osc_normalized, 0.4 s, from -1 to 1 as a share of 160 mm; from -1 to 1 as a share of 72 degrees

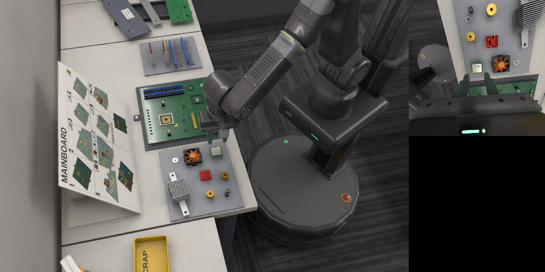R 505 -74 933, 0 -1 -100, 89 -46 0, 34. Base. Camera 948 420 1882, -36 -45 -82, -79 61 1

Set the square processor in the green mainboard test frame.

[-0.001, 0.002, -0.122, 0.000, 0.000, 0.000, 0.38, 0.000, 0.000, 0.000]
